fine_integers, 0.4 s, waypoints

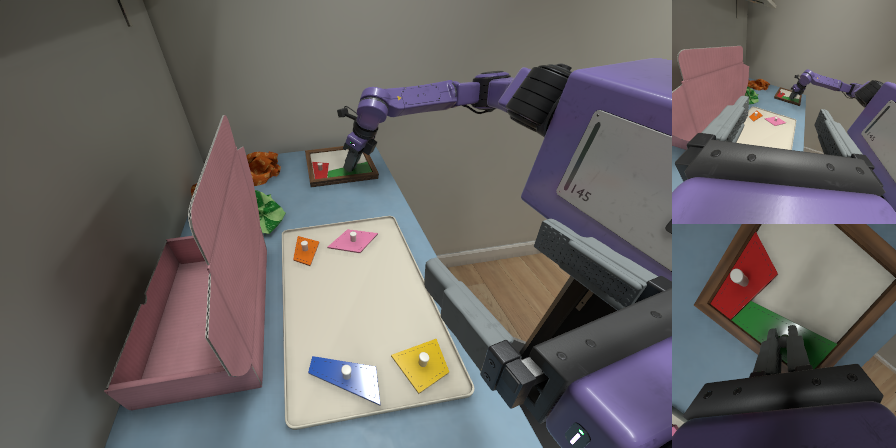R 357 -581 36, 24 -28 -93, -75 -66 0, 14. L 447 107 335, 5 -100 -8, -100 -5 5, 94. Base. Camera 602 233 516, -17 -74 -65, -96 27 -6
35708,-58074,3554,26771,-12182,5140,1430,44673,10704,33463,13243,-12016,11732,9400,0,0,0

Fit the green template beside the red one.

35737,-58080,3532,26844,-12087,5100,3230,44659,10707,33454,13241,-12014,11732,9400,-36,0,-3
